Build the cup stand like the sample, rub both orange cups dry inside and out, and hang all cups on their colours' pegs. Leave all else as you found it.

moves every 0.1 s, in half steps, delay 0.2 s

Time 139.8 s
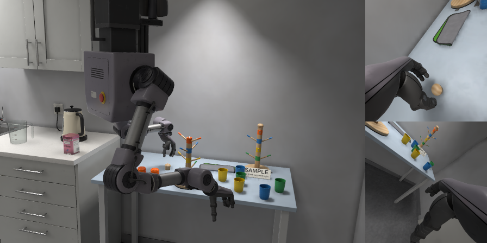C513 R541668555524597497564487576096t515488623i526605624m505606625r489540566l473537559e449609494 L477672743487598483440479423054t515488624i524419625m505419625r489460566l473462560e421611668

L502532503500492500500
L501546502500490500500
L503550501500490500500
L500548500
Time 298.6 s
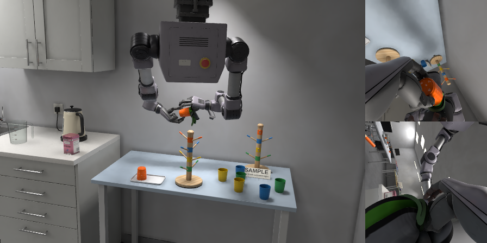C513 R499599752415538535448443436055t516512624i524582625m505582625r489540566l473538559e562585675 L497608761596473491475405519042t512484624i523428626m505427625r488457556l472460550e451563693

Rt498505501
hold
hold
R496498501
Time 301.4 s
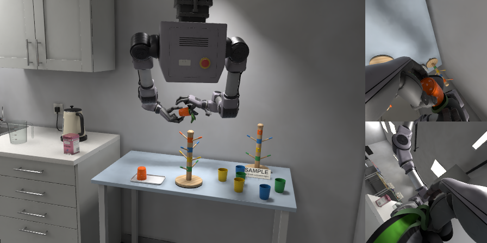C513 R494597759415550516448415490056t515512624i524582625m505582625r489540566l473538559e559583679 L496607761596474489473404496042t518486625i523429625m505429625r488457556l472460550e451571685

R502510544406518513500 L504504495536494496500
R505518540405518512500t499509500 L506504494536494496500
R507526536403518513500 L506504494536494496500
R506532532405518512500 L506502494536494496500
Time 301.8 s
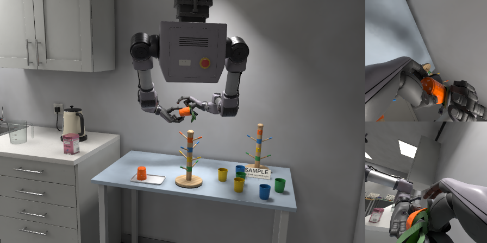C513 R495599767411545493458426553054t515513624i524582625m505582625r489540566l473538559e558582681 L496607762596474487471409471042t520484625i523427625m505428625r488457556l472460550e451575680

R506536524405518512500 L504502495536494496500
R505542516404518510500t497510499 L505500492536496496500
R505544508405518512500 L506500494536496496500
R506546498405520512500t496510499 L506498494537496495500
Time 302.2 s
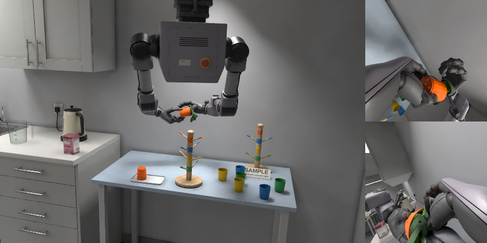C513 R497605771406528478471476593056t516511625i524582625m505582625r489540566l473538559e556582681 L496608762596475486471419449041t520481625i523424625m505425626r488457556l472460550e451578675

R506546491402518511500 L506496494537496495500
R504544483402518511500 L506494494536496493500
R502540477405518512500 L508492497536496493500
R499538469405516512500 L508492495538498492500
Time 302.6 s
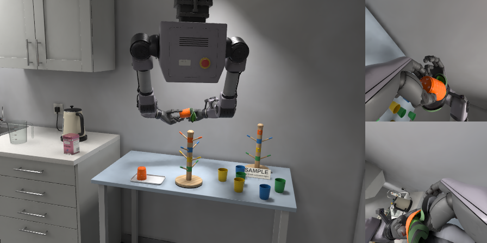C513 R498612770402505479483540590056t515511624i524582625m505582625r489540566l473538559e554584677 L496609761596478485474434430042t518479625i523422625m505423626r488457556l472460550e451580672

R498534463403516513500t497510500 L508492495538498492500
R495524460403516513500 L508490497537498490500
R496518457403516513500 L506492498535496492500
R494512454401516512500t499509500 L504492499536496493500
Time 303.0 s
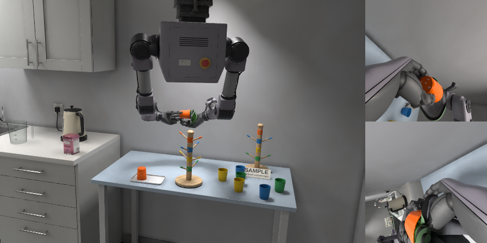C513 R498617765401488495487587548055t514512624i524582625m505582625r489540566l473538559e552585672 L496609761596479483475454415042t515480625i523423625m505423625r488457556l472460550e450581671

R493504452402514511500t499508500 L503492501536496493500
R491494453403514513500 L504490502536494493500
R491490456405516512500 L505492504536494493500
R491486461414514511500 L505494504533494495500
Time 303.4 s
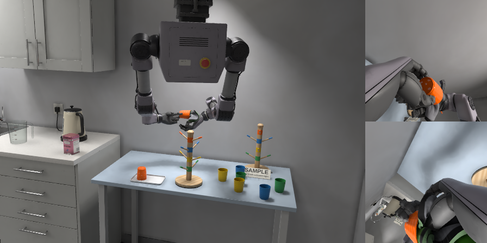C513 R498618757403484517481597484055t514512625i524582625m505582625r489540566l473538559e552586670 L496608760596480480476477406042t514483625i523427625m505426625r488457556l472460550e448580672

R490484470429510508500t498508499 L503494505526494495500
R491486479448508505500 L503496505519494497500
R490490485466504503500 L503496505513494498500
hold
